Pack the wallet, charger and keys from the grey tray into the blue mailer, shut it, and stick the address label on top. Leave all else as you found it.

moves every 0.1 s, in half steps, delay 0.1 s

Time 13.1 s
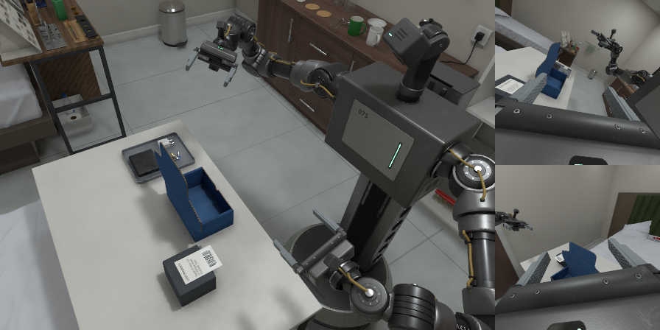C547 R479653478474507404406473523110e521697576 L538679366443507582578474557110e638698310

hold
R500496500 L500498500
R500488500e500488500 L500488500e500488500
R500478500e500478500 L500476500e500476500
R502466501e500466500 L500464500e500464500
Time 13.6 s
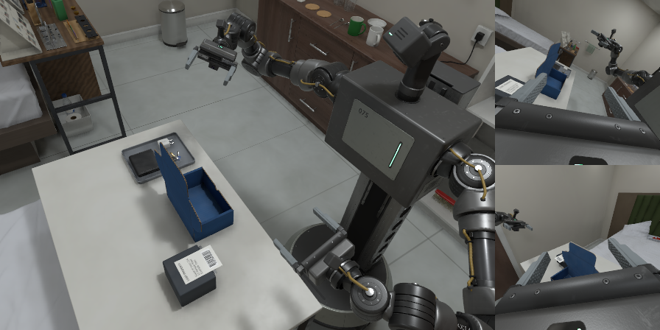C547 R479651478474507404406473523110e521695576 L538677366442507582578474557110e638698310

R502456501e500456500 L502456501e500460500
R501446498e497446501 L502446501e498452499
R501448498e497448501 L500450500e498452499
R500454500e500454500 L500454500e500456500
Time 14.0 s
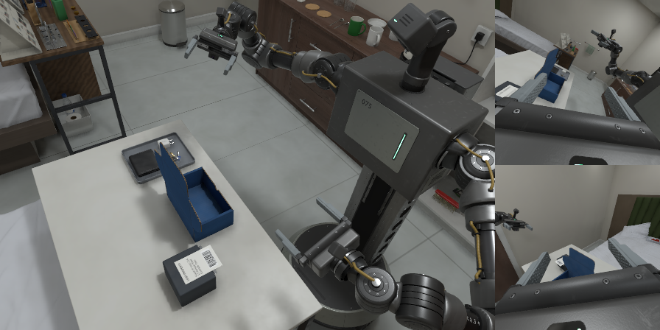C547 R479641478474507404406473523110e521686576 L538667366442507582578474557110e638689310

R499456502e500458500 L500456500e500456500
R500456500e500458500 L500458500e500458500
R502458501e500458500 L500458500e500458500
R502458501e500458500 L500458500e500458500
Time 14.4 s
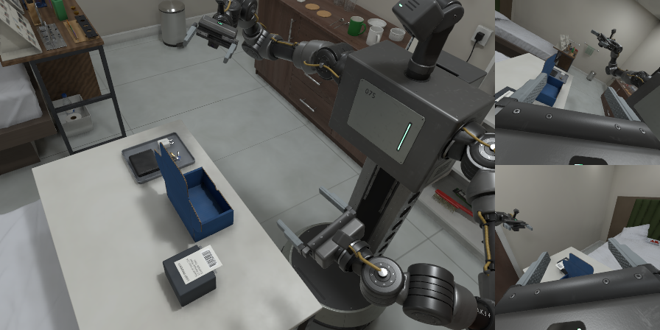C547 R479632478474507404406473523110e521677576 L538658366442507582578474557110e638680310

R500460500e500460500 L500460500e500458500
R500458500e500458500 L501458498e500458500
R500460500e500460500 L501460498e502460501
R500458500e500458500 L500458500e500458500
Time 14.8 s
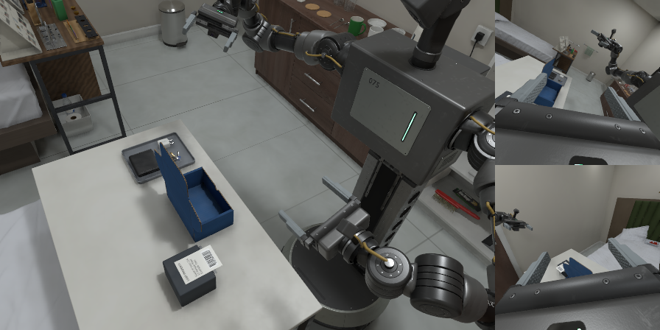C547 R479624478474507404406473523110e521668576 L538649366442507582578474557110e638671310

R501460498e500460500 L502460501e500460500
R500460500e500460500 L502460501e500460500
R500460500e500460500 L500460500e500460500
R500460500e500460500 L500460500e500460500
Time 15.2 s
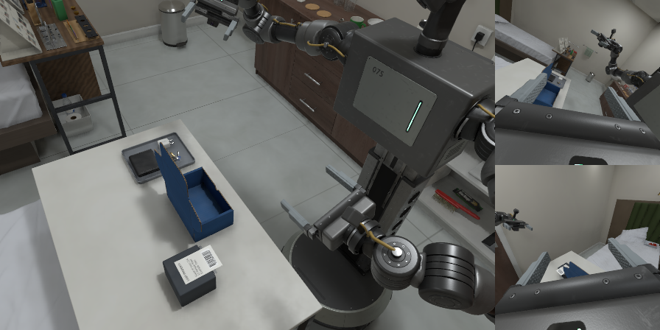C547 R479615478474507404406473523110e521660576 L538641366443507582578474557110e638663310

R500460500e500460500 L500458500e500460500
R502460501e500462500 L500460500e500460500
R502466501e501466498 L500466500e502462501
R500478500e504478497 L500478500e504472502
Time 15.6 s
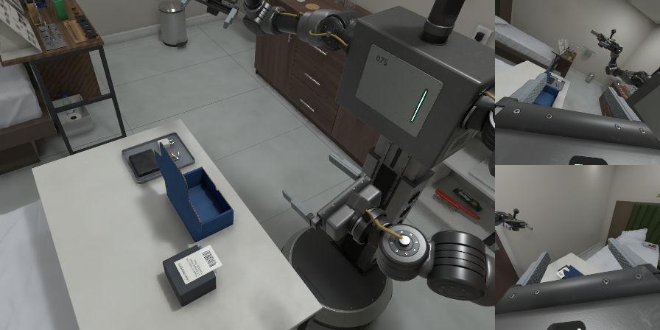C547 R479607478474507404406473523110e521651576 L538633366443507582578474557110e638654310

R500490500
hold
hold
hold
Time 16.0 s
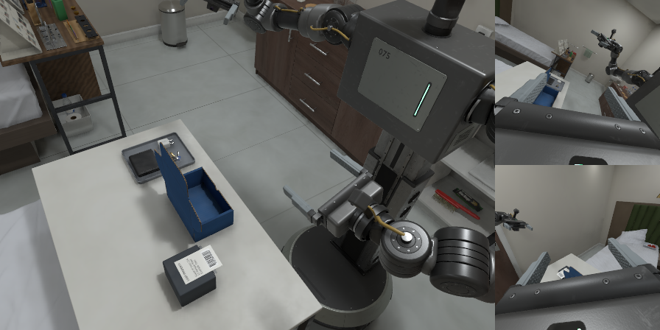C547 R479605478474507404406473523110e521649576 L538631366442507582578474557110e638650310

hold
hold
B503500503
B514500514
R497500496 B530501530
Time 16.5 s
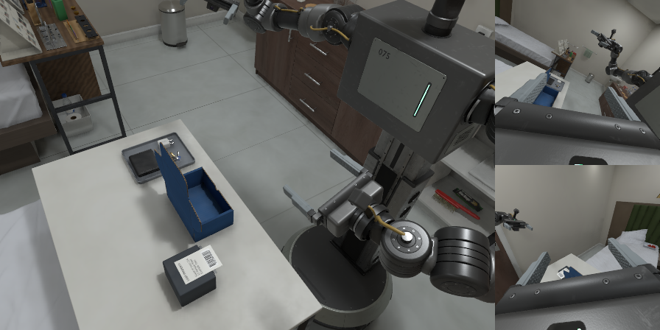C547 R479605478474507404406473523110e521649576 L538631366442507581578474557110e638650310

R490502485 L492506489 B543502543
L490508481 B551502549
B552502549
B545502544
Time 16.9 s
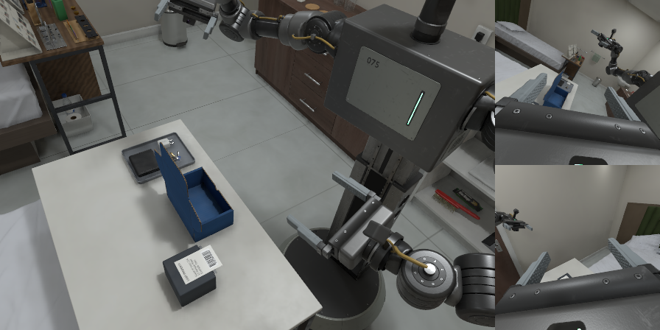C547 R465605450486507401404473512110e495648552 L536631346433507574571474566110e643650302

B532501533
B515500515
R510494519 L507492517
L503494515
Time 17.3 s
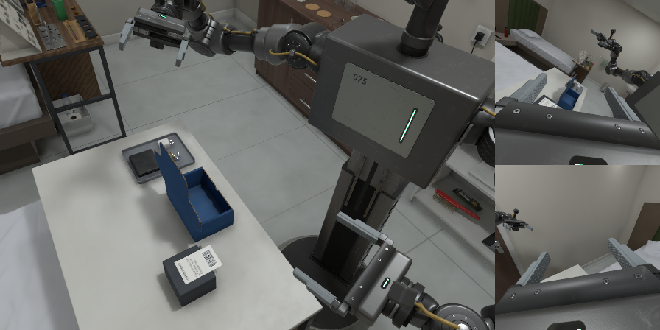C547 R455605422496508400404473502110e476648530 L537631326426507567564473572110e648650295

hold
hold
hold
hold
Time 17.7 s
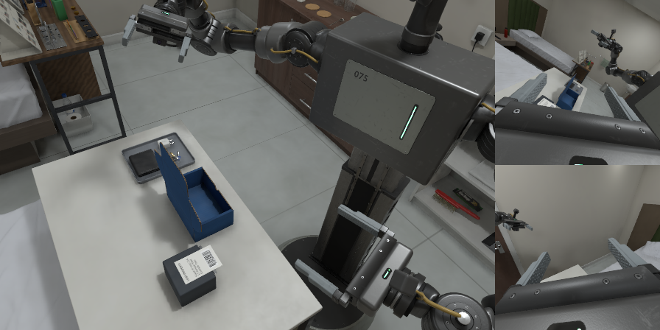C547 R456605426495507400404473503110e476648530 L537631329427507567564474572110e647650295

hold
R503498506
hold
hold
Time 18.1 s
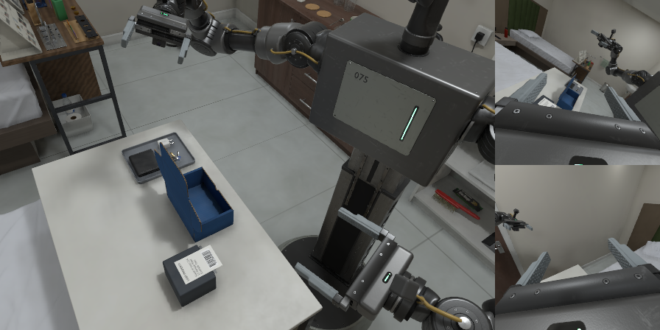C547 R456605425495507400404473503110e476648530 L537631328426507567564474572110e647650295

hold
Re496508491
Re492516482
Re488516476
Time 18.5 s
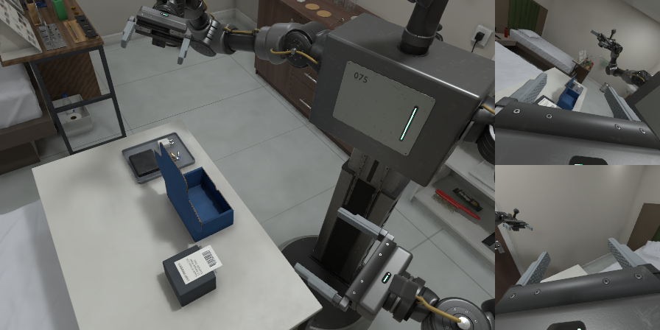C547 R456605425495507400404473503110e476649529 L537631328426507567564474572110e647650295

R499506497503500499493
R500518491505500498500
R502538479511502497500
R506562467516504495500
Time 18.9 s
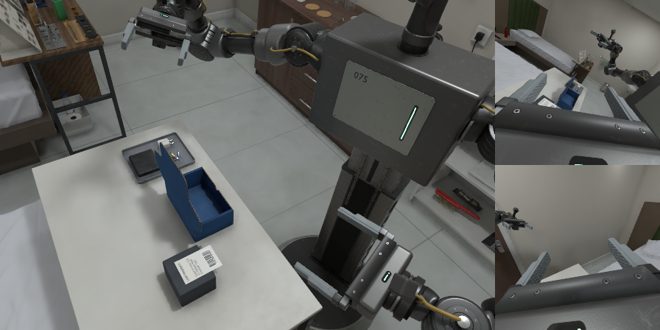C547 R456607424495509400404474502105e474651526 L537631328426507567564474572110e647650295

R506584458522504493500
R507598454524504493500
R506604451527504492500e490480497
R505606453528504490500e484466492
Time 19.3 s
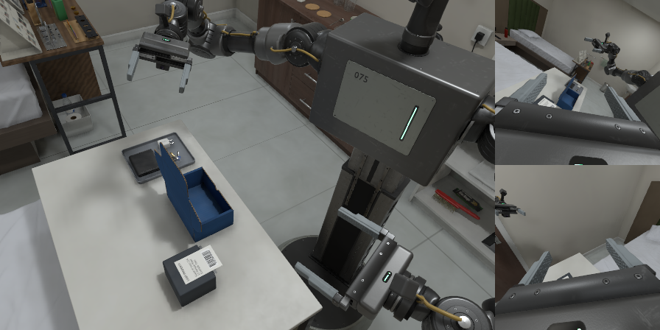C547 R457623416494523403403478501103e474649527 L537631328426507567564474572110e647650295

R506606455530504491500e478458486
R506606458530504491500e474472472
R507608461530504491500e469502447
R507610465532502490500e468528428
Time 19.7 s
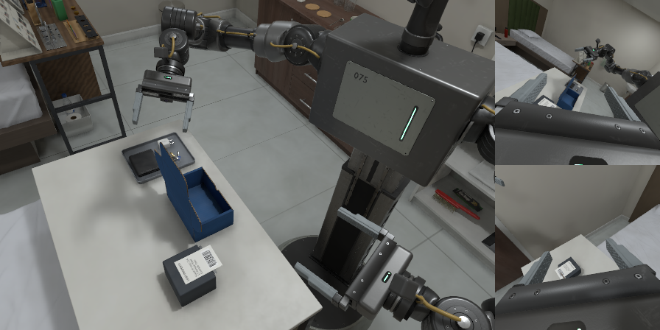C547 R458645406493543410401484500103e470643523 L537631328426507567564474572110e647650295

R506604485534500491500
R505588516534496491500
R499560554530492495500
R490530587520488497500
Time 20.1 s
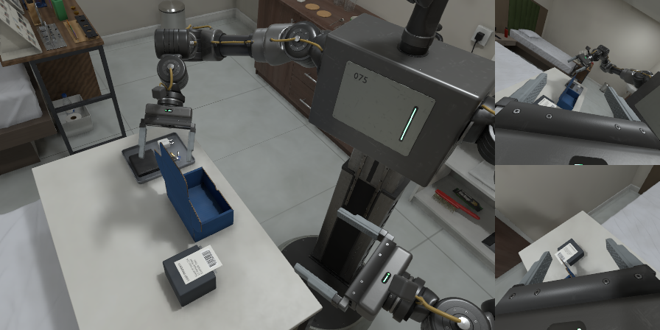C547 R459667403497563423400491497103e465647512 L537631328426507567564474572110e647650295

R479522604512486499500
R471532602509486500500e543370598
R465548590509484500500e536346564
R460558583509484500500e524370531
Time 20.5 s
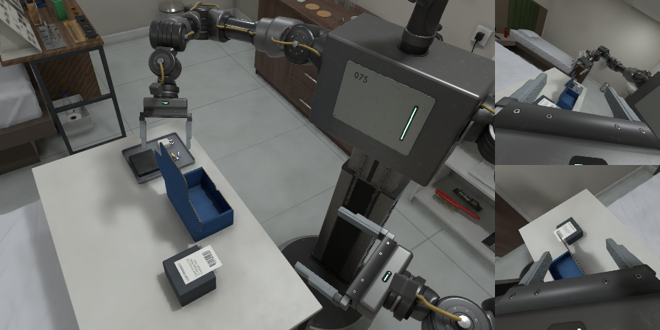C547 R455674423504571430401493487103e472630529 L537631329427507568564474572110e647650295

R457566577508486502500
R455570576508488502500
R456574574509488500500
R456578574507488499500
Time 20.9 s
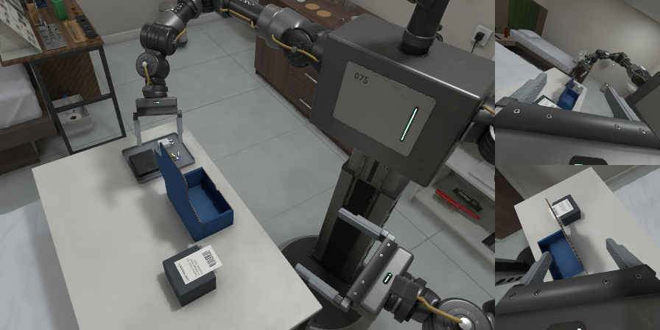C547 R447686439511576436403493476103e475613533 L537631328426507567564474572110e647651295

R455578571507488499500
R454578569509490500500
R455578567509490500500
R457578568509488500500
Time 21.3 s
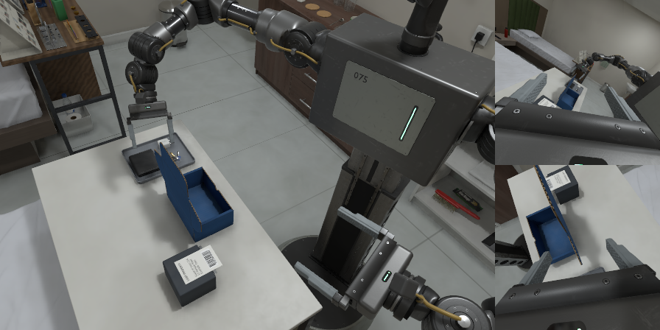C547 R437703454517579441406495467103e473624532 L537631328426507567564474572110e647650295

R465566556509490500500
R478544536506492501500
R487530525e488512480
R489522517504496500500e486496479
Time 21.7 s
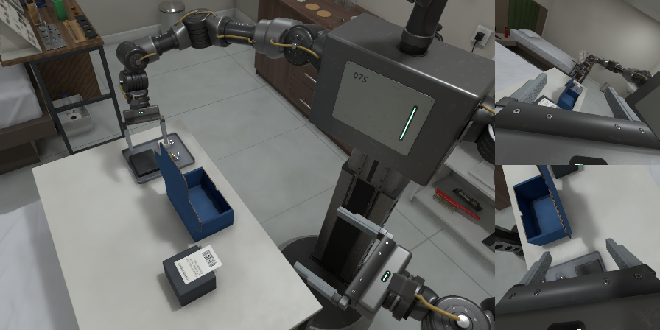C547 R430716466520581445408497461103e471641526 L537631328426507567564474572110e647650295

R486522518504496500500e483482477
R486522518e484478483
R485524524502496501500e486476484
R486528526504496500500e483480477
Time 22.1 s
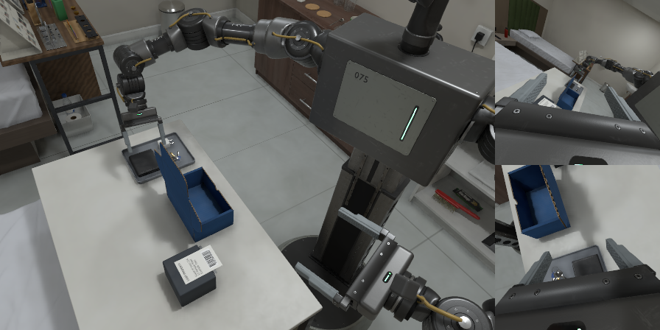C547 R427721469522582447409497458103e468638522 L537631328426507567564474572110e647650295

R486528526504496500500e480484474
R486528526504496500500e484492471
R485530528504496500500e485500469
R485530528504496500500e487506468
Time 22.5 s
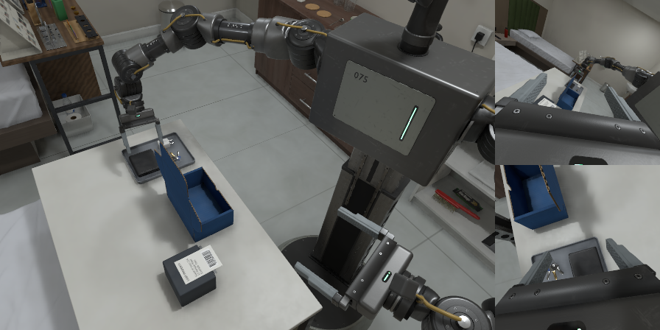C547 R424726475523583450411498455103e464635516 L537631328426507567564474572110e647650295

R479538534504494500500e486514458
R471552546504492500500e485538440
R471550546506492501500e488548442
R479538534505494503500e497544462
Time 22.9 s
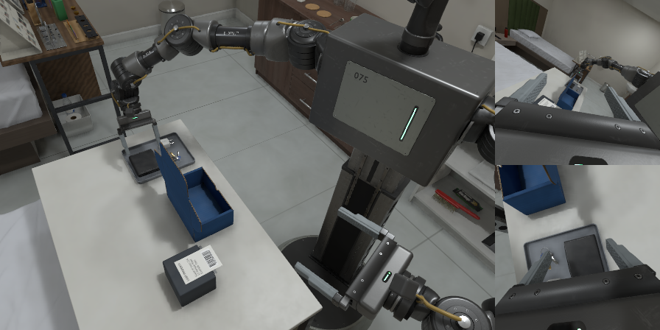C547 R419734482526584453413500452103e461639507 L537631328426507567564474572110e647651295

R489524521504496502500e500528482
Re501512494
hold
hold
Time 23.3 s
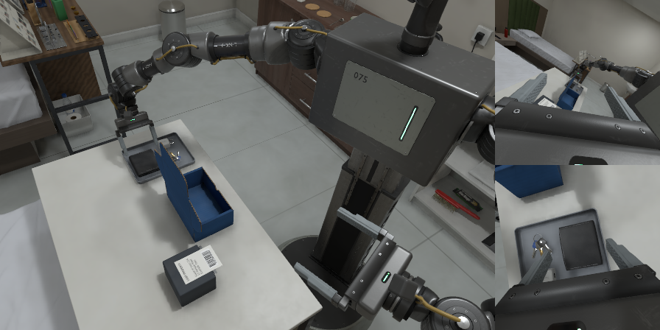C547 R416740487527586456414500448103e460646501 L537631328426507567564474572110e647650295

hold
hold
hold
hold
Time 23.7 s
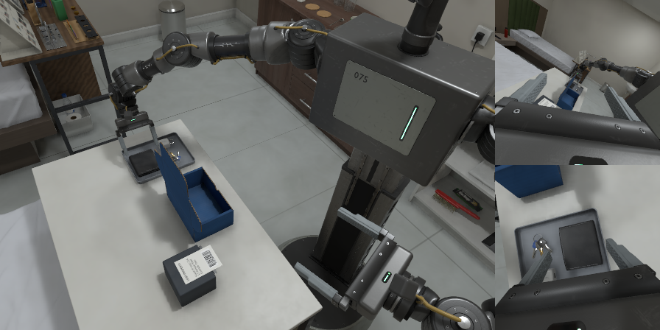C547 R416740487527586456414500448103e460645501 L537631328426507567564474572110e647650295

R505512496
R507526490e504514500
R511542483e506524497
R515552481
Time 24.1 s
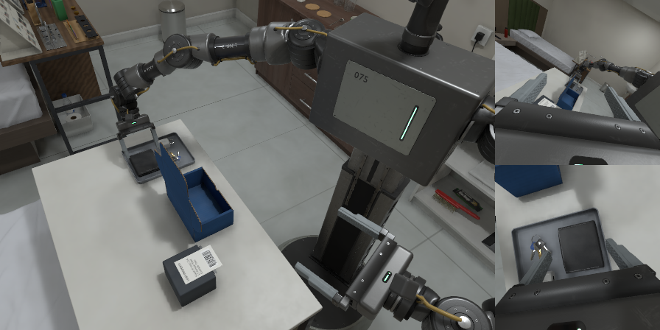C547 R417743486527586456414500449103e461647501 L537631328426507567564474572110e647650295

R514548482
R511534488
R506516494
R504508497
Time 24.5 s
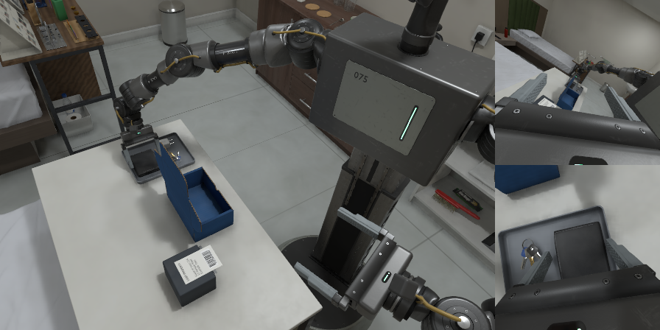C547 R420752482527586456414500448103e462653499 L537631328426507567564474572110e647650295

hold
R500500500
R499498502500500500480
hold
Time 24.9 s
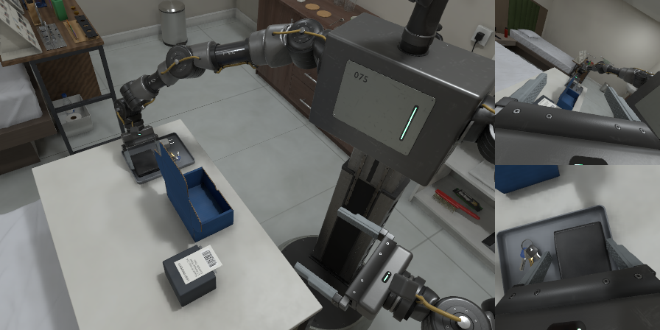C547 R420753482527586456414500449103e462654499 L537631328426507567564474572110e647650295

hold
hold
hold
hold
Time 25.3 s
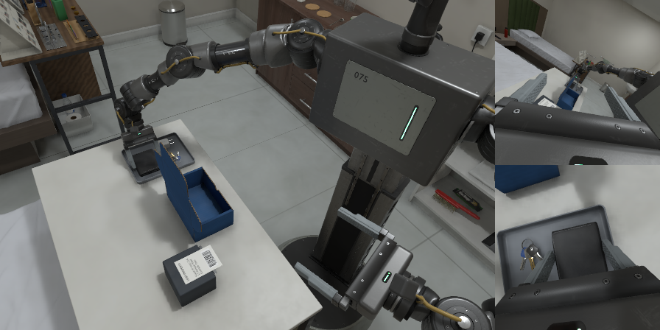C547 R420752482526586456414500449089e462654499 L537631328426507567564474572110e647650295

R500498500
R500488500500500500493
R499472502500502500504
R502444505500504500500
R511426506500508500500
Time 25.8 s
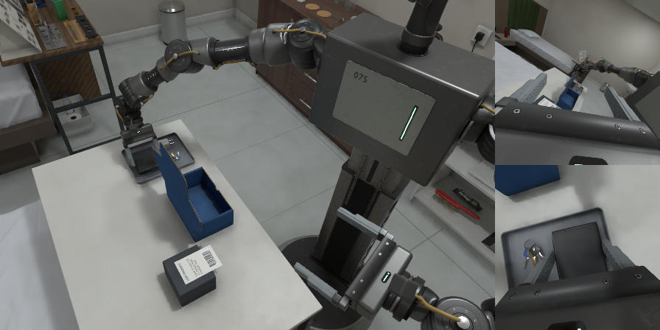C547 R420749482526586456414500449089e462651500 L537631328426507567564474572110e647650295

R535430498501518498500
R561444487502530496500
R572456479501536498500
R573464478503536499500
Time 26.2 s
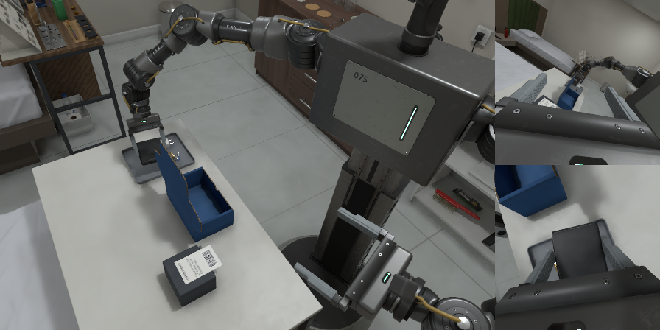C547 R428736481519586454407501464089e465634518 L537631328427507568564474572110e647650295

R570470474503538499500
R567474472501538498500
R562476472501538498500
R559478470501538498500e541492542
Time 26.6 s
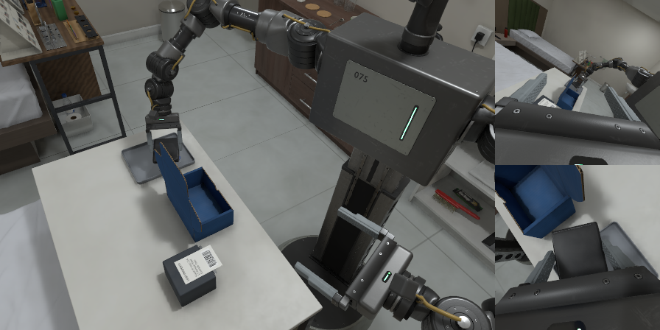C547 R442730476506587452400502490089e476626535 L537631328427507568564474572110e647650295

R555482468503538499500e534496534
R550484466502538501500e524500524
R545486463501536498500
R541490461501536498500
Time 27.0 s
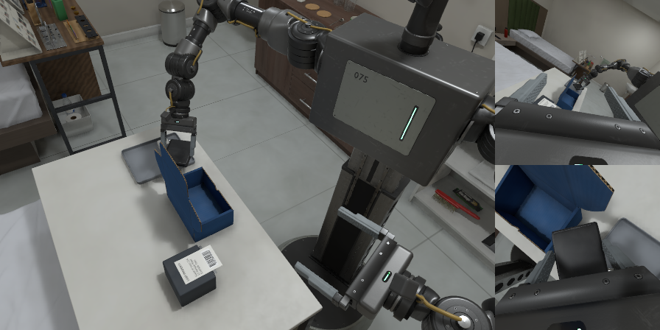C547 R453726469493588453402502518089e483625543 L537631328427507567564474572110e647650295

R536494458503536499500
R534496457503536499500
R530498452503538499500
R525500452503538499500
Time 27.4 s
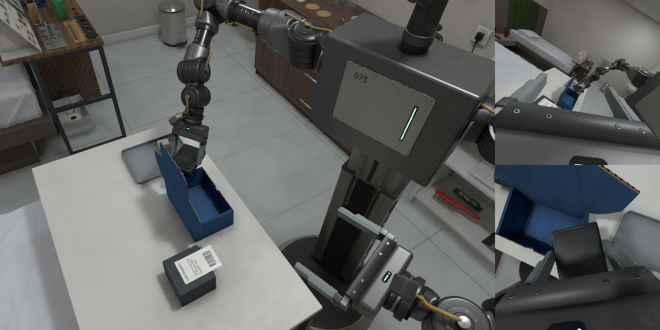C547 R461725460482589458410502544089e481625541 L537631328426507567564474572110e647650295

R520504450503536499500
R516506445503538499500
R512508443503538499500
R512508443504538497500e434514386
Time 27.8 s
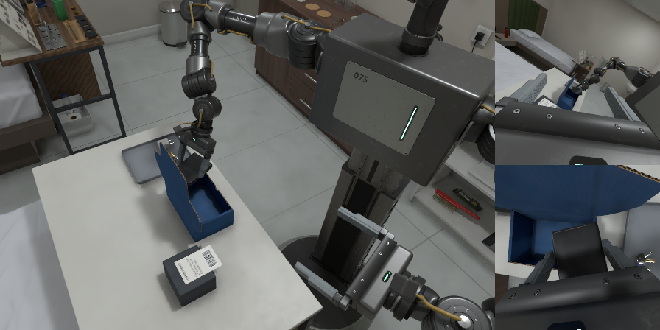C547 R465726449472590466425502567089e471629529 L537631328426507567564474572110e647650295

R510508447504534497500
R508506452504532500500
R507506465502524501500
R503502477502516501500
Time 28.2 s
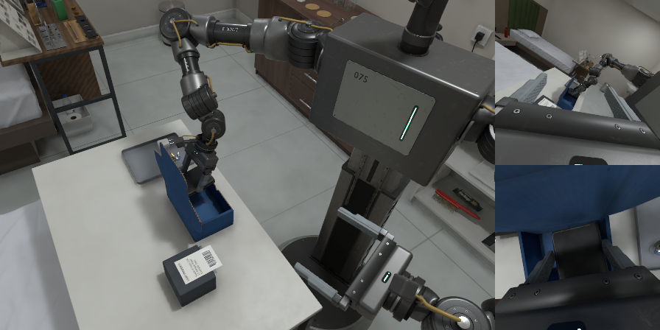C547 R467728439466591475443501582089e459632505 L537631328426507567564474572110e647650295

hold
hold
hold
hold
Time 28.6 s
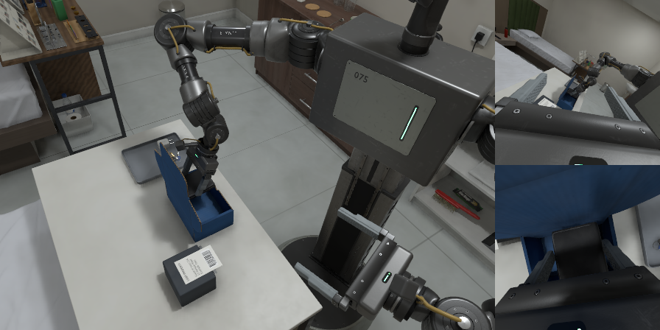C547 R467728437464591478447500585089e456632496 L537631328426507567564474572110e647650295

R501500498
hold
hold
hold
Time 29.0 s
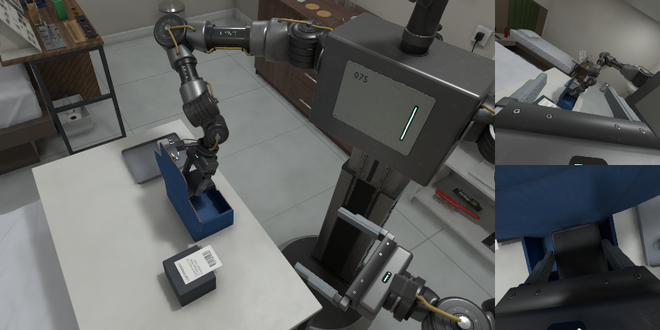C547 R467728437464591478447500585089e456632495 L537631328426507567564474572110e647650295

hold
R499500506
R497502510
R496510507
R498520504
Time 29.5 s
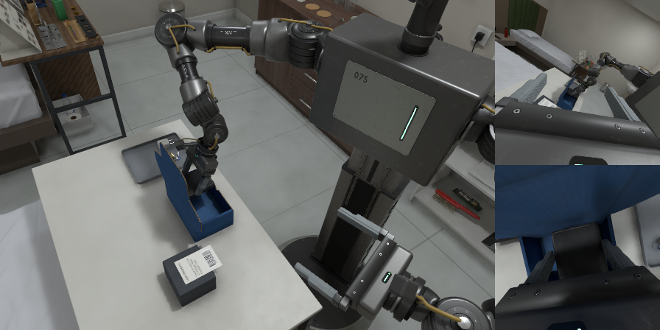C547 R467729438464591478447500585089e457632497 L537631328426507567564474572110e647650295

R496538498
R495556497
R493568496
R495570497e505538491
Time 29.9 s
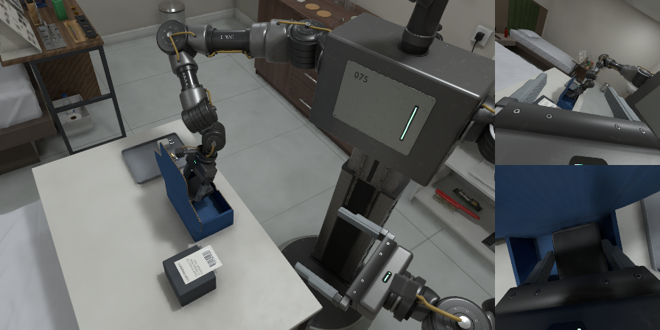C547 R466738438464591478447500585089e457637497 L537631328426507567564474572110e647650295

R496564495e503534486
R497550496e503528486
R499534497
R498524499
